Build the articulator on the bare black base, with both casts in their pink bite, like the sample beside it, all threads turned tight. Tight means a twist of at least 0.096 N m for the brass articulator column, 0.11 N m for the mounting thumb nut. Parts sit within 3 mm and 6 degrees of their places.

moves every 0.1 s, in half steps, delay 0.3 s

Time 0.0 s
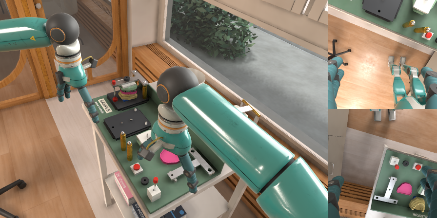C540 R510616330500600500422499563126t500425646i512574647m488574647e552570269 L446617381500600500578500437126t500575645i512426647m488426647e373576377

hold
B500500496
B500500484
B500500469
B500500455
B500500443
B500500434
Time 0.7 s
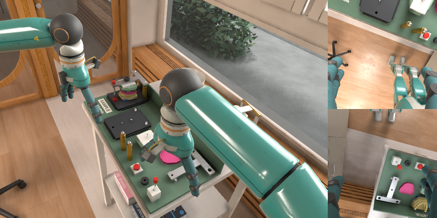C540 R513616328500600500424500565126t500425646i512574647m488574647e552570266 L450617380500600500576500435126t500575645i512426647m488426647e375576378

B500500430
B500500429
B500500432
B500500438
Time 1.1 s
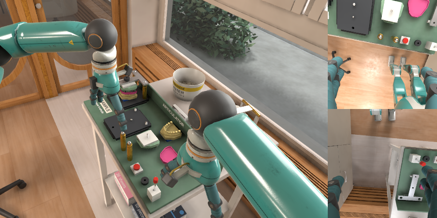C540 R525616312500600501437499578126t500425646i512574647m488574647e553570247 L472617375499600500563500422126t500575645i512426647m488426647e397576385

B500500448
B500500460
B500500475
B500500490
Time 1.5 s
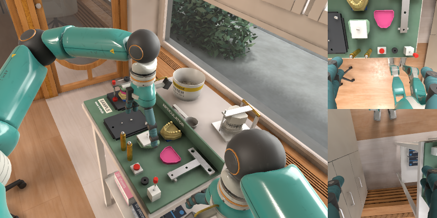C540 R535616292500600501453499589126t500425646i512574647m488574647e549570222 L495617364499600500546500411126t500575645i512426647m488426647e424576390

hold
hold
L498502503500494500500 B500500499
L494502506500488500500t500496500i500504500m500504500
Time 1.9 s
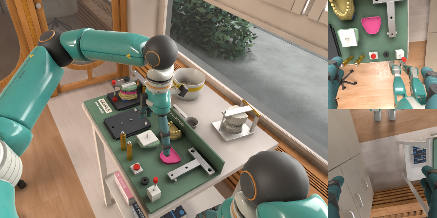C540 R537616286500600501459499591126t500425646i512574647m488574647e546570212 L502617360499600500540500409126t500575645i512426647m488426647e436576390

L492504509500484500500t500488500i500512500m500512500
L491504511500482500500t500488500i500512500m500512500
L487506513500478500500t500490500i500511500m500511500
L486508515500474500500t500493500i500511500m500511500
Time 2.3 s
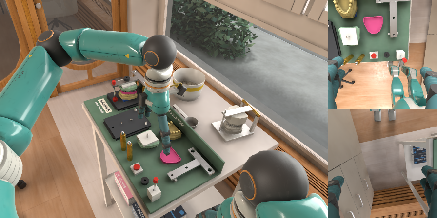C540 R537616286500600501459499591126t500425646i512574647m488574647e546570212 L502617361500600500546500411126t500572646i512429647m488429647e435576390

L485508517500470500500t500495500i500511500m500511500
L484508518500468500500t500495500i500511500m500511500
L484508518500468500500t500494500i500511500m500511500
L484506518500468500500t500492500i500511500m500511500
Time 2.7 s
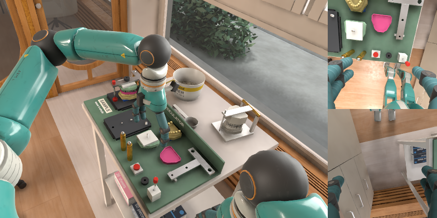C540 R537616286500600501459499591126t500425646i512574647m488574647e546570212 L499619364500600500561500421097t500559646i512445647m488445647e431576390

L484506518500468500500t500491500i500511500m500511500
L482508517500468500500t500491500i500512500m500512500
L482508517500468500500t500491500i500512500m500512500
L483508520500468500500t500491500i500512500m500512500
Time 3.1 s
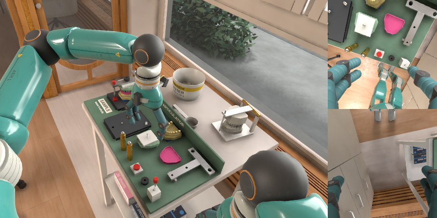C540 R537616286500600501459499591126t500425646i512574647m488574647e546570212 L496620368500600500578500438076t500551646i512458647m488458647e426576391

L483508520500468500500t500492500i500512500m500512500
L484508518500468500500t500489500i500506500m500506500
L484508518500468500500t500488500i500505500m500505500
L484508518500468500500t500487500
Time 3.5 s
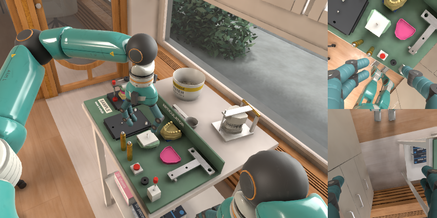C540 R537616286500600501459499591126t500425646i512574647m488574647e546570212 L492622372500600500591500459051t500540646i512472647m488472647e421576391

L484508518500468500500t500496499i500505499m500505499
L484508518500468500500t500489496i500510497m500510497
L482510517500468500500t500497500i500499500m500499500
L483510516500468500500i500497501m500497501
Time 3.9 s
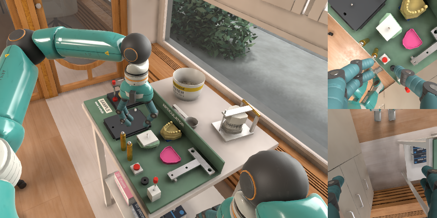C540 R537616286500600501459499591126t500425646i512574647m488574647e546570212 L488624376500600500598500482031t500526646i512478647m488478647e416577391

L485510517500468500500i500495501m500495501
L484510518500468500500
L485512517500468500500
L485512517500468500500
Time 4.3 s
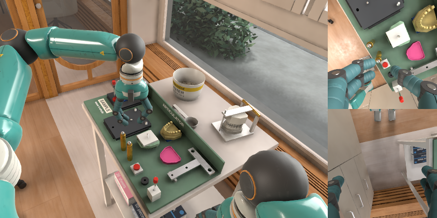C540 R537616286500600501459499591126t500425646i512574647m488574647e546570212 L485626380500600500600500507026t500523646i512480647m488480647e411577390

L486514515500468500500
L486516515500468500500
L490516513500470500500
L492516509500474500500
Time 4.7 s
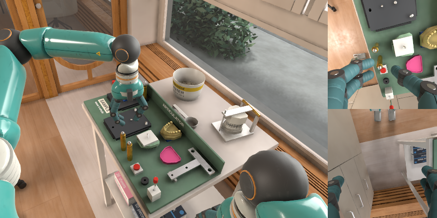C540 R537616286500600501459499591126t500425646i512574647m488574647e546570212 L481629383500600500595500531028t500523646i512478646m488478646e407577390

L494516506500480500500
L498514503500486500500
L499512502500492500500
L500510500
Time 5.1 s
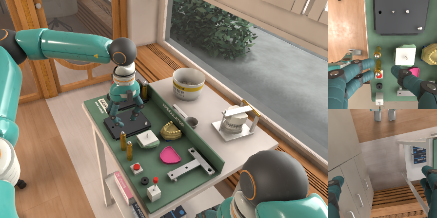C540 R537616286500600501459499591126t500425646i512574647m488574647e546570212 L479632386500600500587500550028t500523646i512478646m488478646e404577389

hold
hold
hold
L497516498
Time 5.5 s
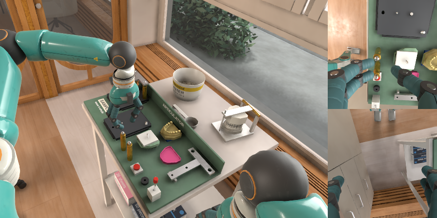C540 R537616286500600501459499591126t500425646i512574647m488574647e546570212 L479635386500600500584500555028t500523646i512478646m488478646e404577389

L490532497
L488544497
L489546498
L494548499
L498544499502500501500
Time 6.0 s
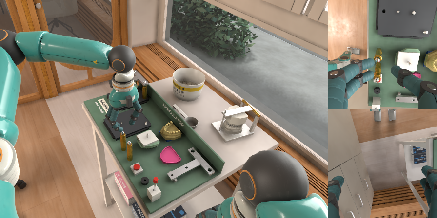C540 R537616286500600501459499591126t500425646i512574647m488574647e546570212 L478638386500600500584500554028t500523646i512478646m488478646e403577389

L501534498
L500522500
L500512500
hold
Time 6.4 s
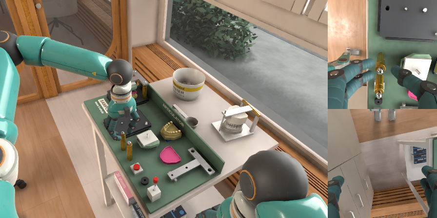C540 R537616286500600501459499591126t500425646i512574647m488574647e546570212 L477648385500600500584500554028t500523646i512478646m488478646e403578389

hold
Lt500495499i500504500m500504500
Lt500494499i500505500m500505500
Lt500494500
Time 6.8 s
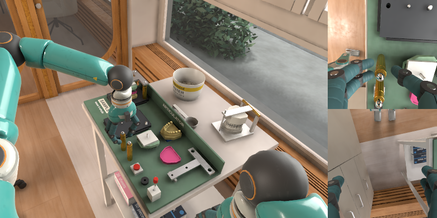C540 R537616286500600501459499591126t500425646i512574647m488574647e546570212 L477651385500600500584500554028t500523646i512478646m488478646e403579389

Lt500495500i500505500m500505500
Lt500496500i500505500m500505500
Lt500495500i500505500m500505500
Lt500495500i500505500m500505500
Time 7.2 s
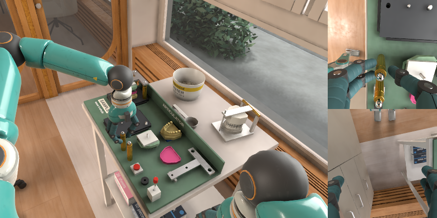C540 R537616286500600501459499591126t500425646i512574647m488574647e546570212 L477651385500600500584500554017t500517645i512483646m488483646e403579389

Lt500501500i500500499m500502500
Lt500496497i500504498m500503498
Lt500490496i500507497m500507497
Lt500488495i500508497m500507497
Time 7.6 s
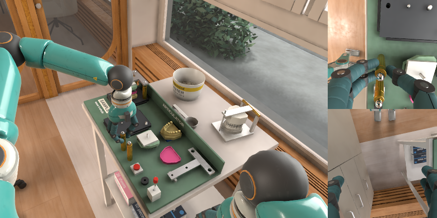C540 R537616286500600501459499591126t500425646i512574647m488574647e546570212 L477651385500600500584500554010t500514646i512487647m488487647e403579389

Lt500491497i500506498m500506498
Li500507498
Lt500493497
hold
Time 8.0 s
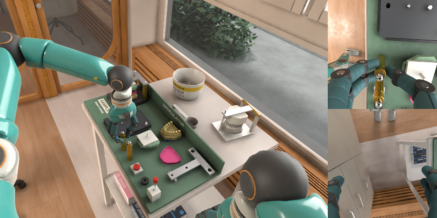C540 R537616286500600501459499591126t500425646i512574647m488574647e546570212 L477651385500600500584500554008t500512645i512487646m488488646e403579389

L500496500
L501482503500494500500
L502466508500480500500
L502460527498450499500
L505462550498422499500t500491496i500508497m500507497
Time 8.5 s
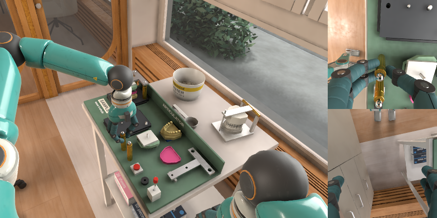C540 R537616286500600501459499591126t500425646i512574647m488574647e546570212 L477651385499600500584500554008t500513645i512487646m488488646e403579389

L507470565500404500500t500490496m500508497
L506478571500398500500t500489495i500509496m500509496
L507482574500398500500
L508484575500398500500t500488495i500510496e521500503
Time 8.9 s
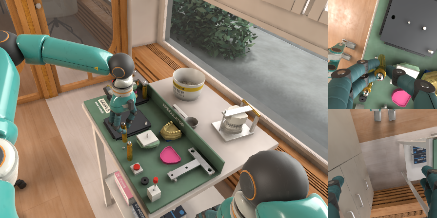C540 R537616286500600501459499591126t500425646i512574647m488574647e546570212 L477644391500600500560500580008t500513645i512487646m488488646e403578389

L507486574502398501500
L508486575502398501500
L506492576500396500500
L508494575501398498500
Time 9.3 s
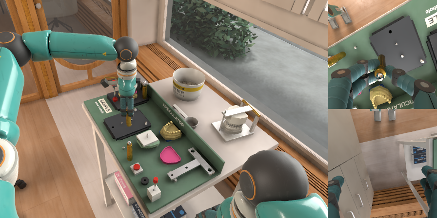C540 R537616286500600501459499591126t500425646i512574647m488574647e546570212 L479640407500600499488501599007t500512645i512488646m488488646e406579390

L508498575503400499500
L507504570502404501500
L504516547500428500500
L502524524500456500500
